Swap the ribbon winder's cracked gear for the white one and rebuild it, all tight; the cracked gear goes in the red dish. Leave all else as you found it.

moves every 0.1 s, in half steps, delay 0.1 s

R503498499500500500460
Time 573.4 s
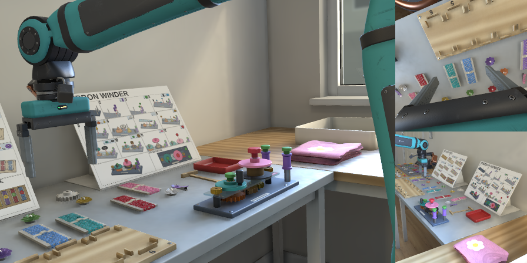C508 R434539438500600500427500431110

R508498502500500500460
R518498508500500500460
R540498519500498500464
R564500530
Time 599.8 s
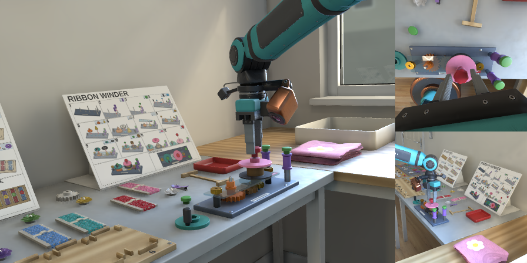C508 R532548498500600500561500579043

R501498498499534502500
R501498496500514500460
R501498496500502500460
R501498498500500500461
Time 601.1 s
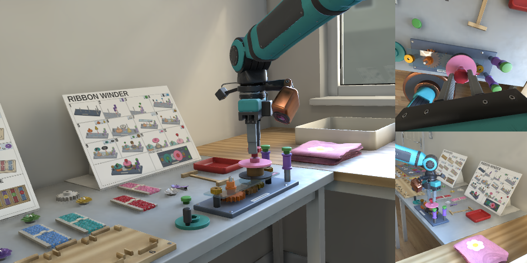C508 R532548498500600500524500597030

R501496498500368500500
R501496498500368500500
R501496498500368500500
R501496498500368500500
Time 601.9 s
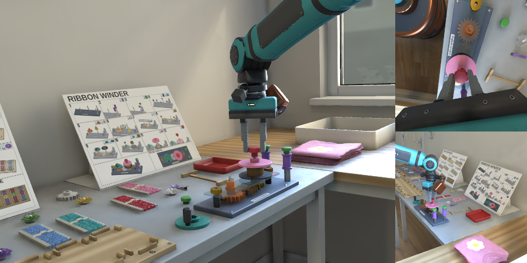C508 R532548498500600500400500508030

R501496498500368500500
R501496498500368500500
R501496498502368501500
R501496498502368501500
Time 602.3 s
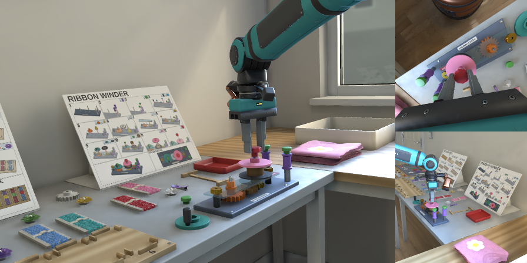C508 R532548498500600500419500441030

R501496498500368500500
R501496498500370500500
R501496498500368500500
R501496498500368500500
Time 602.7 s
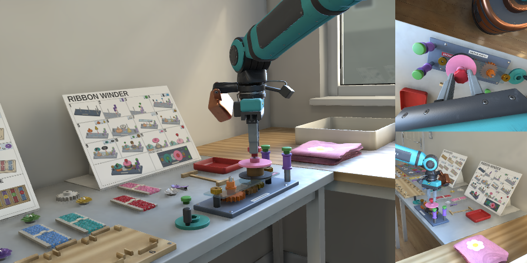C508 R532548498500600500498500400030

R501496498500368500500
R501496498500370500500
R501496498500370500500
R501496498500368500500
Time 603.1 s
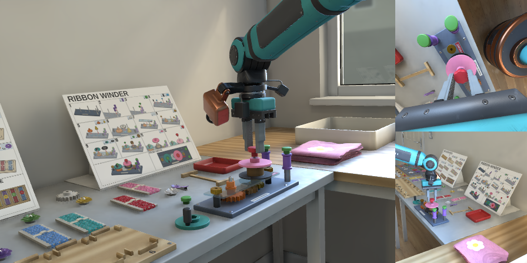C508 R532548498500600500571500430030

R501496498500386500500
R501496498500414500500
R501496498500448500500
R501498498500474500513
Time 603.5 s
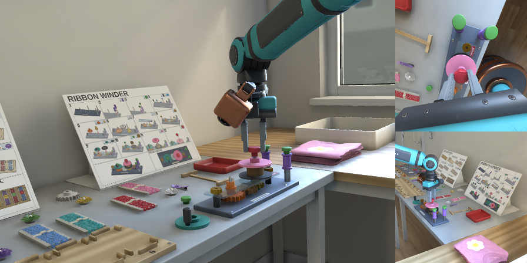C508 R532548498500600500599500483030

hold
hold
hold
hold
R501496498500530500500
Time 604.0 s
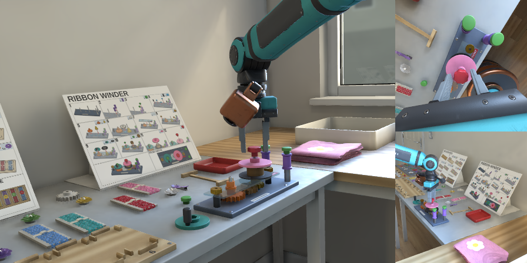C508 R532548498500600500600500494043

R501496498500572500500
R501498498500610500500
R501498498500626500500
R501498498502632501500
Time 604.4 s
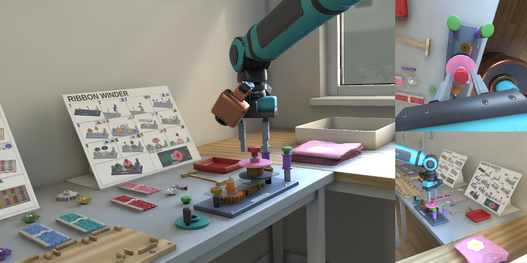C508 R532548498500600500587499451043

R501496498502632501500
R499498496502632501500
R499498496500632500500
R501498498500632500500
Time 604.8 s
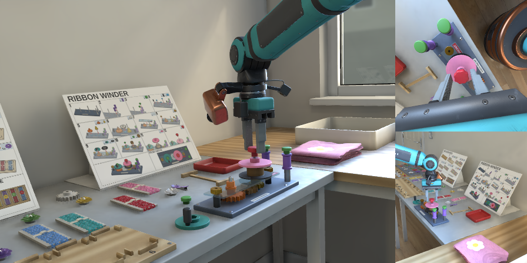C508 R532548498500600500524500403043

R501496498500632500500
R501498498500630500500
R499498497502630501500
R501498498502630501500
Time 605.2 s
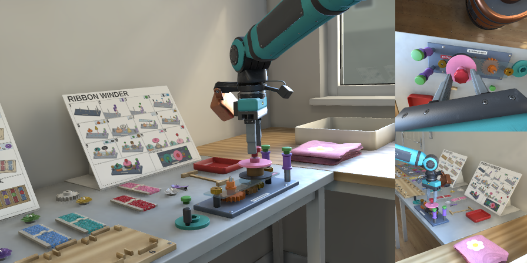C508 R532548498500600499455499411043

R501496498501632498500
R501496498500632500500
R499498497500632500500
R499498497500632500500
